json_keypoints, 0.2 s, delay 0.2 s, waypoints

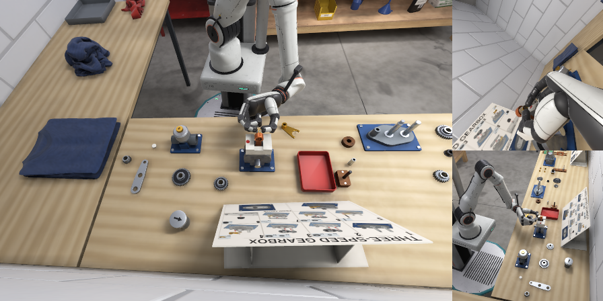R 542 209 159, 99 11 0, 11 -99 10, 2, tips 25 49 155, 27 80 158, 9 64 89, -14 61 79, -31 59 72. Camera 921 226 721, -46 -16 -87, -19 98 -8
{"arm": {"points": [422.5, 195.5, 158.9, 540.5, 219.9, 158.0, 543.0, 198.3, 160.2], "thumb": [25.4, 48.5, 154.8], "index": [26.7, 79.7, 157.7], "middle": [9.1, 63.7, 88.6], "ring": [-14.0, 61.3, 79.3], "little": [-31.1, 59.4, 71.9]}}

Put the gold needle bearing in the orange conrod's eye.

{"arm": {"points": [428.2, 195.8, 159.6, 546.2, 219.6, 158.4, 548.5, 199.9, 160.4], "thumb": [26.9, 58.6, 150.0], "index": [28.1, 70.1, 152.6], "middle": [9.1, 64.0, 89.5], "ring": [-14.2, 61.6, 79.0], "little": [-30.3, 58.8, 72.8]}}
